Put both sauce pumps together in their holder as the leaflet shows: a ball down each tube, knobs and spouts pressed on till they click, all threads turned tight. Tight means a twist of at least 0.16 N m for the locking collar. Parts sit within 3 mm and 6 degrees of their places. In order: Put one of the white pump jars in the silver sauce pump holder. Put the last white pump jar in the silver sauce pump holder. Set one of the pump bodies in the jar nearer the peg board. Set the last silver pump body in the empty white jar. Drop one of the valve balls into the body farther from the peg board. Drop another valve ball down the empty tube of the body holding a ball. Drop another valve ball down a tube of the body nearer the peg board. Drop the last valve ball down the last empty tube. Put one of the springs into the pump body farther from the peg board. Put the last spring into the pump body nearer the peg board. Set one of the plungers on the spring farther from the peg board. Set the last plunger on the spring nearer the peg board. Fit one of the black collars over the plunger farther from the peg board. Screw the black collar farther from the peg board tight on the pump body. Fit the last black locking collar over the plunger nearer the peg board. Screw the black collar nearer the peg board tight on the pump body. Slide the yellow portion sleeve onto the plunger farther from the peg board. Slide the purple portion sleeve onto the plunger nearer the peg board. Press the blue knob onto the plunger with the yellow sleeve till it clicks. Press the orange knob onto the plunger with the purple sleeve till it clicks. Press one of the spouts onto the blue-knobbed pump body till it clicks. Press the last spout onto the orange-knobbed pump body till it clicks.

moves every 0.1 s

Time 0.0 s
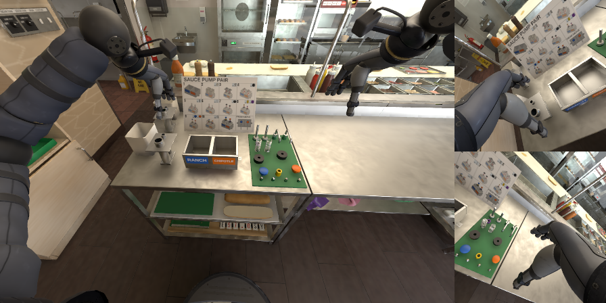C544 R578545348500600500506500600096t515488623i521606624m504606625r487607622l472604602e626540276 L452555361500600500494500400096t515512623i521394624m504394625r487393622l472396602e391546299

hold
Lt500501499i500498499
Lt500508497i500491496m500495498r500498499
Lt499515492i500484491m500490494r500492495l499495497
Lt501520487i500478485m500481487r500485490l499489492
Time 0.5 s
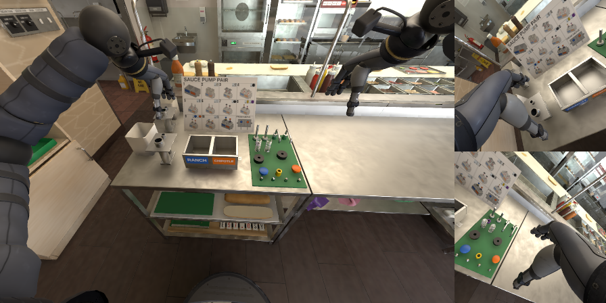C544 R578545348500600500506500600096t515488623i521606624m504606625r487607622l472604602e626540276 L452555361500600500494500400096t515519620i521389622m504389623r487391620l472395602e391546299

Lt500517486m500481486r500482488l498482484
Lt499511490i500489489r500488491l499486487
Lt499506494m500493494r500492494
Lr500494495l499496495
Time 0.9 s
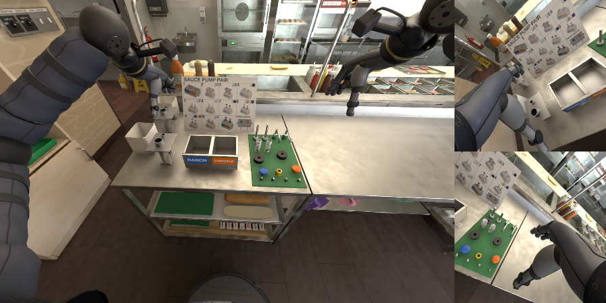C544 R578545348500600500506500600096t515488623i521606624m504606625r487607622l472604602e626540276 L452555361500600500493500400096t514536607i521371608m504371609r487374608l470378587e391546299

Ll499497496
hold
R498501500500500501500
R494502499499499503500
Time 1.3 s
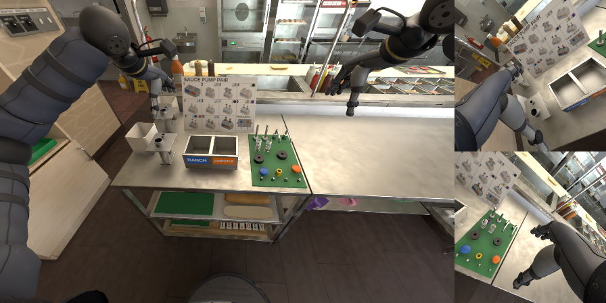C544 R578545348499600500506500600096t515488623i521606624m504606625r487607622l472604602e626540276 L452555361500600500493500400096t515536606i521370607m504370608r487369605l470377585e391546299

R491503499498499504500
R488504499497499506500
R484506497496498508500e499499501
R480507496495498509500e499498501
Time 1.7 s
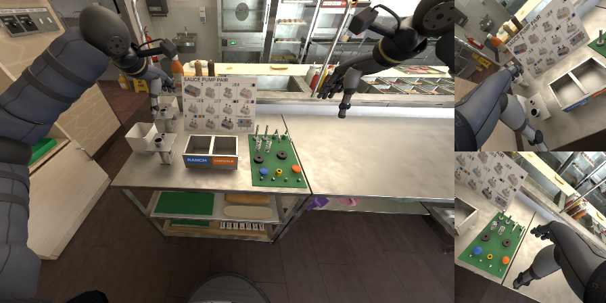C544 R572547347491599495503505600096t515488623i521606624m504606625r487607622l472604602e625540277 L452555361500600500493500400096t515536606i521370607m504370608r487369605l470377585e391546299

R477507495494499511500e498500503
R474507494493499513500e498501503
R472507493491498514500e497503505
R469506491489499516500e497503505
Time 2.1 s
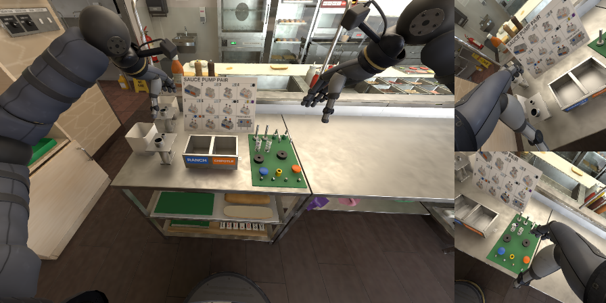C544 R560550344473595484499516599096t515488623i521606624m504606625r487607622l472604602e624541279 L452555361500600500493500400096t515536606i521370607m504370608r487369605l470377585e391546299

R466506489488500517500e497501504
R465503487486500518500e496502505
R463500485484500520500e496504506
R462498484482501521500e496504506
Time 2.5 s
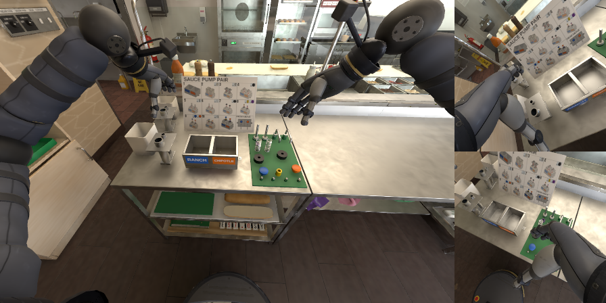C544 R543551337448578465491536593096t515488623i521606624m504606625r487607622l472604602e622542281 L452555361500600500493500400096t515536606i521370607m504370608r487369605l470377585e391546299

R463495484479502521500e496505506
R464491483476503522500e495506507
R464487484474504522500e495503506
R466483485471505521500e494503507
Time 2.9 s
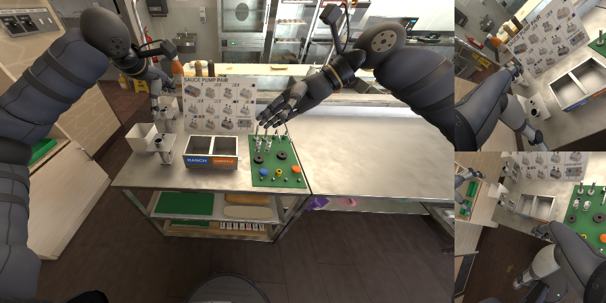C544 R526545329426541447479561576096t515488623i521606624m504606625r487607622l472604602e620543284 L452555361500600500494500400096t515536606i521370607m504370608r487369605l470377585e391546299

R469479488468505521500e494504507
R471477491465505521500e494504507
R474476495462506520500e493506508
R478474501460506518500e493508508
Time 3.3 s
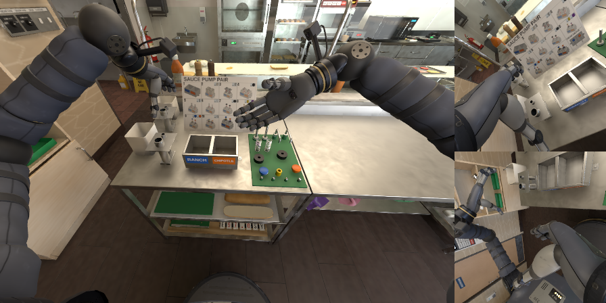C544 R512533325417486446461583539096t515488623i521606624m504606625r487607622l472604602e617545287 L452555361500600500493500400096t515536606i521370607m504370608r487369605l470377585e391546299

R481474507457505517500e492507508 Le500498500
R484475514455505517500e492506508
R487477521454505516500e492506508 Le499498499
R489479527453504515500e492505508 Le499499499
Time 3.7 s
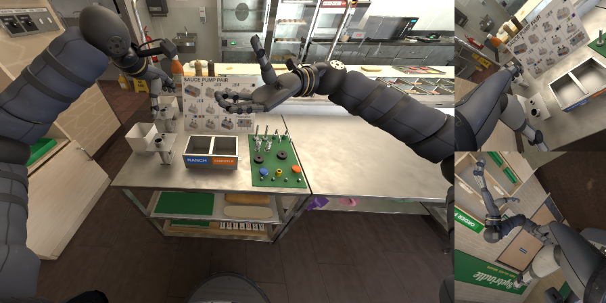C544 R505520332424438480440579485096t515488623i521606624m504606625r487607622l472604602e614548291 L452555361500600500493500400096t515536606i521370607m504370608r487369605l470377585e391546299

R490483533453504514500e491505509
R491486539453505514500e490503509 Le501503501
R492492543453505513500e490502509
R493500545452504512500e490501509
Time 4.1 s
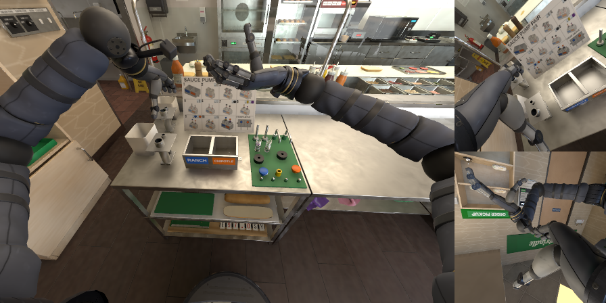C544 R502514351439429536425537445096t515488623i521606624m504606625r487607622l472604602e609549295 L452556361500600500494500400096t515536606i521370607m504370608r487369605l470377585e391547299

R493509545452504511500e489500509
R492518543452503510500e489501509
R491527539451502509500e489501509
R489534534450501509500
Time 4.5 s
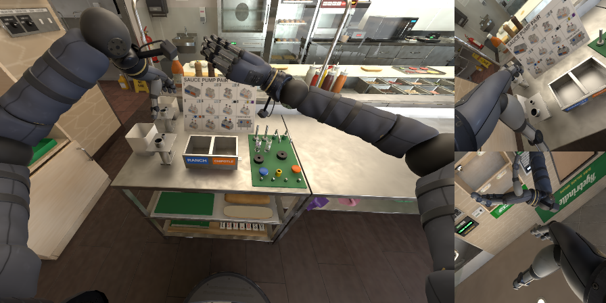C544 R498523372450466580421480442096t515488623i521606624m504606625r487607622l472604602e604549299 L452556361500600500494500400096t515536606i521370607m504370608r487369605l470377585e391547299

R487539527450500508500e489500508
R486544520451500507500e489496508
R485546513452501505500e488498508
R484548507454501502500
